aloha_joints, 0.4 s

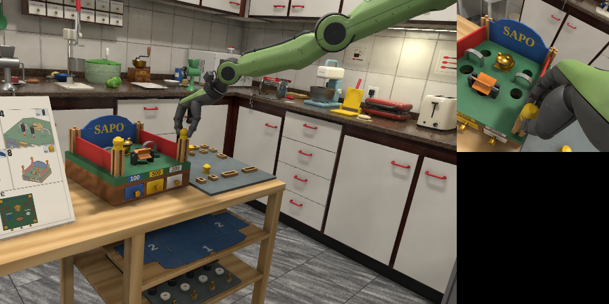R joints 52 12 16 -33 36, 710 -312 972, 11 22 -97, 78 -62 -5, 18, tips 15 29 124, 23 63 125, 6 61 125, -10 43 56. Torso joints 929. Base. Camera 604 718 1225, -3 -96 -28, -99 -1 12
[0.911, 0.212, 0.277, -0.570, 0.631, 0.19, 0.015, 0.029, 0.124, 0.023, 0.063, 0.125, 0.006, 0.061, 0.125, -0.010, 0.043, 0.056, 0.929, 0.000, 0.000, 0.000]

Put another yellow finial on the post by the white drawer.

[0.888, 0.213, 0.324, -0.596, 0.636, 0.18, 0.015, 0.028, 0.124, 0.023, 0.064, 0.125, 0.006, 0.062, 0.125, -0.010, 0.043, 0.056, 0.929, 0.000, 0.000, 0.000]
